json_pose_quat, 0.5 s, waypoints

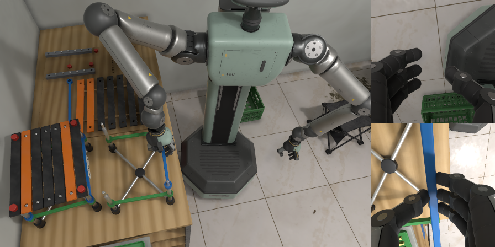R 393 -317 1040, -2 7 -100, -18 98 7, 5, tips 0 -12 144, 23 11 147, 0 11 146, -23 10 146. L 154 355 534, 0 0 -100, 0 -100 0, 30, tips 0 25 145, 23 -23 146, 0 -23 146, -23 -23 146. Base. Camera 918 -222 2050, -54 -1 -84, -1 100 0
{"right": {"position": [0.393, -0.317, 1.040], "rotation": [0.007, 0.093, -0.995, -0.036], "gripper": 0.005, "thumb": [0.000, -0.012, 0.144], "index": [0.023, 0.011, 0.147], "middle": [0.000, 0.011, 0.146], "ring": [-0.023, 0.010, 0.146]}, "left": {"position": [0.154, 0.355, 0.534], "rotation": [0.001, 1.000, 0.000, 0.002], "gripper": 0.030, "thumb": [0.000, 0.025, 0.145], "index": [0.023, -0.023, 0.146], "middle": [0.000, -0.023, 0.146], "ring": [-0.023, -0.023, 0.146]}, "base": [0.000, 0.000, 0.000]}

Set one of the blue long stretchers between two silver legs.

{"right": {"position": [0.393, -0.317, 1.020], "rotation": [0.006, 0.093, -0.995, -0.036], "gripper": 0.000, "thumb": [0.000, 0.021, 0.123], "index": [0.023, -0.010, 0.136], "middle": [0.000, -0.009, 0.136], "ring": [-0.023, -0.011, 0.135]}, "left": {"position": [0.154, 0.354, 0.534], "rotation": [0.000, 1.000, 0.000, 0.000], "thumb": [0.000, 0.024, 0.144]}, "base": [0.000, 0.001, 0.000]}
